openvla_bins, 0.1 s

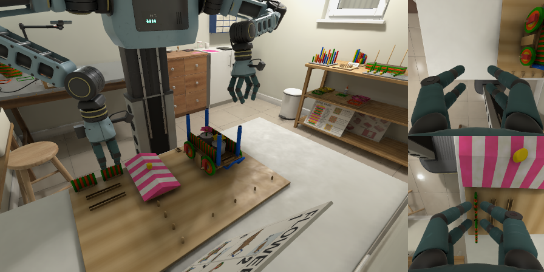R -271 69 585, 0 86 50, 58 41 -70, 13, tips 19 -14 131, 19 15 131, -19 15 131, -19 -15 131. L 150 -144 772, 10 92 38, -81 29 -50, 38, tips 19 27 131, 19 -27 131, -19 -27 131, -19 27 131. Base. Camera 429, 0 -86 -51

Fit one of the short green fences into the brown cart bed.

128 132 130 128 128 128 30 128 128 128 128 128 128 128 128 128 128 128 128 128 128 128 128 128 128 87 128 128 128 128 128 128 128 128 128 128 128 128 128 128 128
